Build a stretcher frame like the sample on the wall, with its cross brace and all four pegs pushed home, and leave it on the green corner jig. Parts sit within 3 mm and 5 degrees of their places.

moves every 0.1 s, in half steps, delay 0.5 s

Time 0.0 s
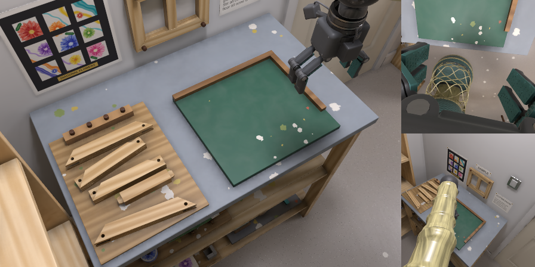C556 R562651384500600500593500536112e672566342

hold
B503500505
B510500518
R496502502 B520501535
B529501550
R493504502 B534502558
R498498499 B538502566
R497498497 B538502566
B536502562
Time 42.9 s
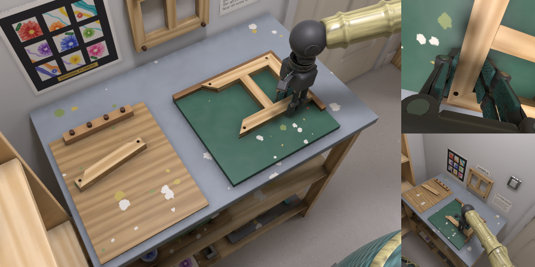C556 R561713417501600499447501585035e677624418

hold
R500484500
R497464497
R481438492e492478494
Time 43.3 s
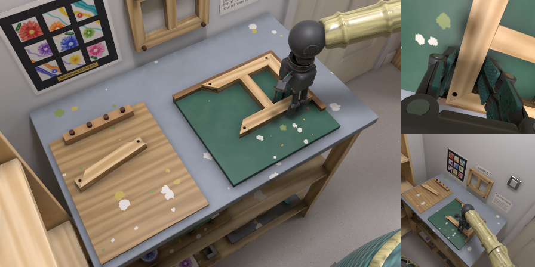C556 R561713417501600499447501585047e677624419

R459424484500498500500
R423444471500496500500
R393476457500496500500e383434511
R377496452500496500500e362444515
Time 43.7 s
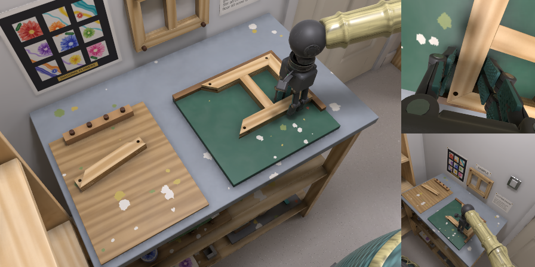C556 R561712417501600499447501585047e677624418

R377504452500496500500e360456511
R380504452499494502500e364464503
R375504451500494503500e362472499
R374504449500496503500e363480495
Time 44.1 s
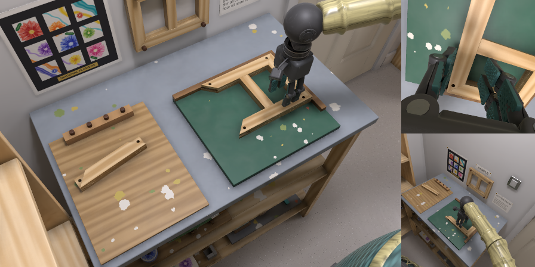C556 R552699414500600500446500584047e669615417

R377504452499496502500e368488488
R377504452499494502500e369494484
R374504452e371500481
R377504452500496503500e375504476
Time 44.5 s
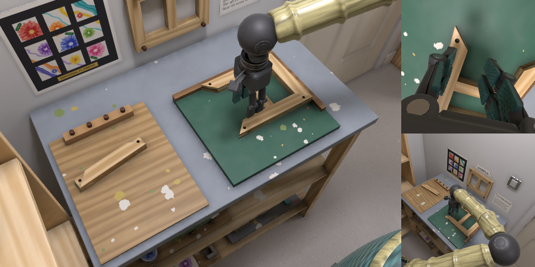C556 R526698403501600500443501582047e639604419

R377504452500494503500e377508470
R376504453e380514467
R374504452500496503500e381520463
R376504453500494503500e385522458
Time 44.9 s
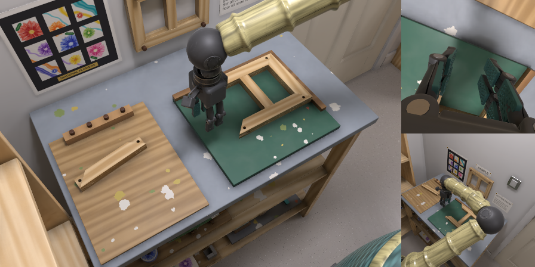C556 R500699393501600499440501580047e609600416

R380506454e390526455
R389514456502496501500e397532455
R404522463502496501500e412536460
R440530479
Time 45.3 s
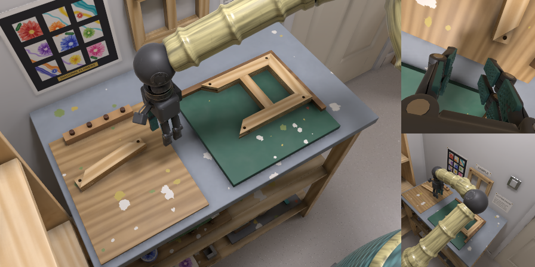C556 R473699382501600499438501578047e583602409

R477532494
R496520502500500503500
R500508503
hold
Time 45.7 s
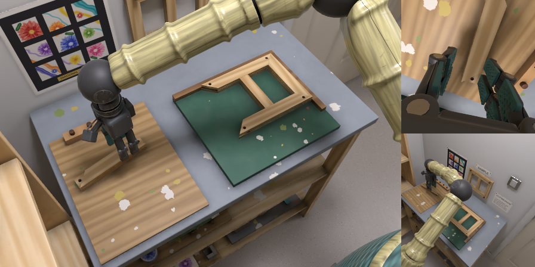C556 R447701372501600500435501576047e558607400

hold
hold
hold
hold
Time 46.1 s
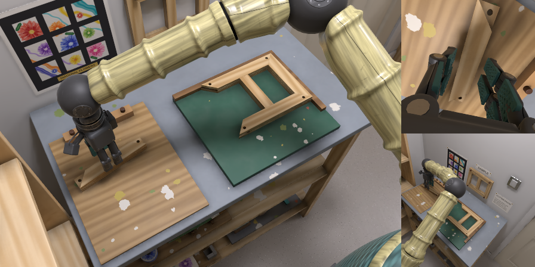C556 R439707369501600500434501575047e550612396

hold
R502500501
hold
hold
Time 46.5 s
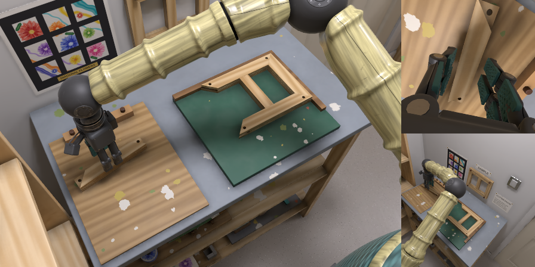C556 R439707369500600500434500575047e550612396

hold
R500516500
R499532502
R497540500
R498534499
R501520498
hold
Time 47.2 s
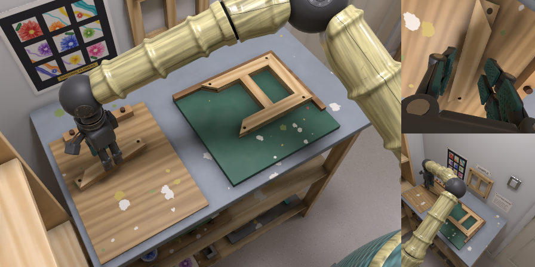C556 R440707369500600500434500575047e551612396

R500500500
R500500500500500500460
R500500500500500500460e501506506
R500500500500500500460
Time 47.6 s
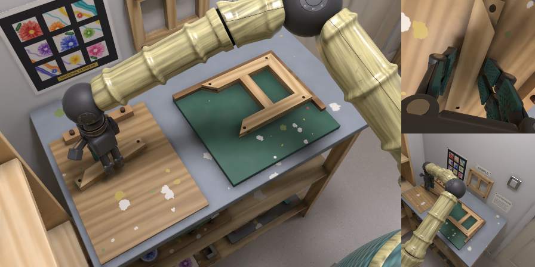C556 R439714369500600500434500575047e549615397

R500500500500500500490
R500500500500500500490
R500500500500500500490
hold
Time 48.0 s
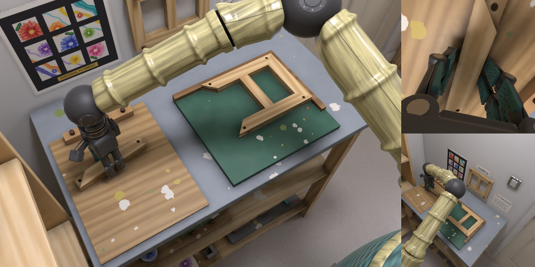C556 R439715369500600500434500575046e549615397

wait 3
R501486498
R501468498
R504438501500502500500
R514420509500510500500e530462498
R545430526500534500500e556452510
